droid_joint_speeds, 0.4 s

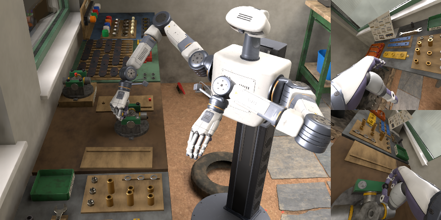R joints 47 117 -82 119 120 -21 -40, 327 -492 99, 0 0 -100, 94 34 0, 6, tips 18 31 107, 19 61 109, 7 43 65, -9 40 58, -21 40 52. L joints 101 35 -81 124 69 -96 85, 475 73 300, 0 0 -100, -100 0 0, 96, tips 15 12 123, 21 -106 124, 4 -106 125, -13 -107 122, -28 -104 102. Torso joints 686. Base. Camera 1338 660 1085, -64 -56 -52, -66 75 1

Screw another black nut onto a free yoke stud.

[-0.82, 0.15, 0.44, 0.15, -0.48, 0.58, 0.99, 1.00, 0.000, 0.000, 0.000, 0.000, 0.000, 0.000, 0.000, 0.003, -0.004, -0.002, 0.002, -0.001, 0.000, 0.000, 0.000, 0.00, 0.00, 0.00, 0.00, 0.00, 0.00, 0.00, 0.00, 0.000, 0.000, 0.000, 0.000, 0.000, 0.000, 0.000, 0.000, 0.000, 0.000, 0.000, 0.000, 0.000, 0.000, 0.000, 0.000, 0.000, 0.000, 0.000]
